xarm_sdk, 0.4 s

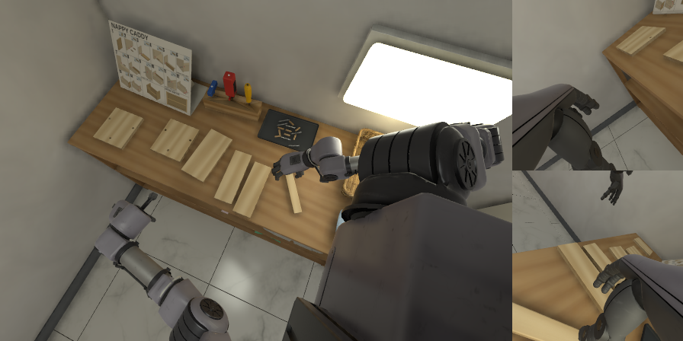R 181 -369 890, 1 0 -100, 91 40 1, 62, tips 15 10 125, 24 86 126, 5 86 125, -14 86 122, -36 83 111. L 622 -20 922, 0 0 -100, -100 0 0, 96, tips 15 12 123, 26 -105 124, 5 -106 125, -16 -106 122, -40 -102 103. Base. Head -67 69. Camera 181 -51 1717, 14 -33 -93, -92 -39 0
right.set_servo_cartesian([180.7, -368.5, 890.5, 179.6, 0.2, 113.9])
right.set_gripper_position(545)
right.move_thumb(15.2, 9.8, 124.7)
right.move_index(24.1, 86.3, 125.8)
right.move_middle(5.0, 86.5, 125.3)
right.move_ring(-14.2, 85.7, 121.8)
right.move_little(-35.6, 83.3, 110.7)
left.set_servo_cartesian([622.2, -19.7, 922.0, 180.0, 0.0, -90.0])
left.set_gripper_position(850)
left.move_thumb(15.0, 12.0, 123.1)
left.move_index(25.9, -105.4, 124.4)
left.move_middle(5.0, -106.2, 125.3)
left.move_ring(-16.1, -106.3, 121.7)
left.move_little(-39.7, -102.0, 103.2)
base.move(0.0, 0.0, 0.0)
head.move(-67.2, 69.1)

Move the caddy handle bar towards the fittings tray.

right.set_servo_cartesian([154.4, -370.1, 855.2, 179.8, 0.2, 121.5])
right.set_gripper_position(524)
right.move_thumb(15.4, 10.0, 124.7)
right.move_index(23.8, 83.4, 124.8)
right.move_middle(5.0, 83.8, 125.3)
right.move_ring(-14.4, 84.0, 121.8)
right.move_little(-36.1, 83.9, 109.2)
left.set_servo_cartesian([622.4, -19.6, 922.0, 180.0, 0.0, -90.0])
